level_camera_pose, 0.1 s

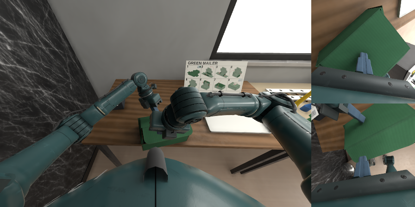R 17 349 202, -23 94 26, 97 23 3, 0. L 11 431 340, 41 86 -29, 70 -50 -51, 0. Base. Head 0 45. Camera 563, 0 71 71, 100 0 0
R504587300477594526597523503000 L503608335541586471570450449000 B500500500 E500500

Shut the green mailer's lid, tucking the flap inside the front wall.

R504591299477593529597523504004 L503609335541587471570450449003 E501500
